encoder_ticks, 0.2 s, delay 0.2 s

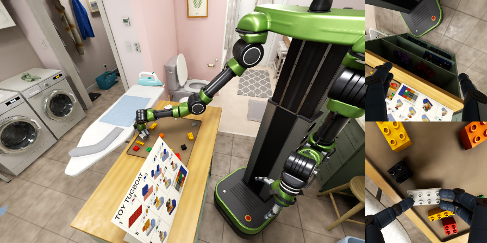R joints 29 36 51 -34 -62 -121, 615 -579 30, 0 -1 -100, -20 98 -1, 44, tips 0 -31 129, 12 30 130, -12 30 130. L joints 6 -16 142 -9 -101 -128, 360 211 164, 4 -40 -92, 56 77 -31, 126, tips 0 75 145, 12 -74 147, -12 -74 147. Torso joints 700. Base. Camera 787 325 880, -37 -66 -65, -84 54 -6
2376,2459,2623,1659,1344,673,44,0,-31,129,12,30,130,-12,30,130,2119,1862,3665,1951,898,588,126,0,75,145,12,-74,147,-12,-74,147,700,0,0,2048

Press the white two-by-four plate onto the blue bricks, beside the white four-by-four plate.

2377,2457,2642,1663,1327,667,29,0,-21,125,12,23,128,-12,23,128,2119,1862,3665,1951,898,588,126,0,75,145,12,-74,147,-12,-74,147,700,0,0,2048
